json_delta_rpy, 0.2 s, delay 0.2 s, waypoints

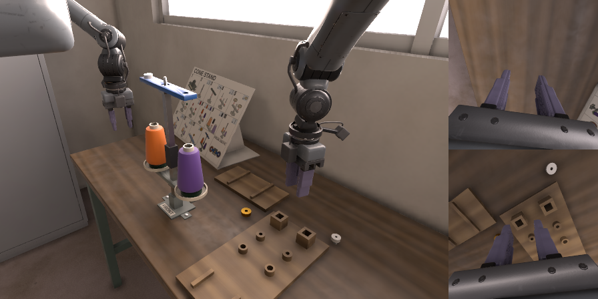R 476 -244 137, 0 0 -100, -28 -96 0, 36. L 283 382 132, 0 0 -100, 99 -13 0, 42. Base. Camera -9 -592 528, 54 70 -46, 80 -61 1

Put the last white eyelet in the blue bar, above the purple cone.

{"right": {"position": {"x": 37.5, "y": -66.3, "z": -60.0}, "rotation": {"roll": 0.0, "pitch": 0.0, "yaw": -0.9}}, "left": {"position": {"x": -0.9, "y": 0.2, "z": -0.7}, "rotation": {"roll": 0.1, "pitch": 0.1, "yaw": 0.1}}}
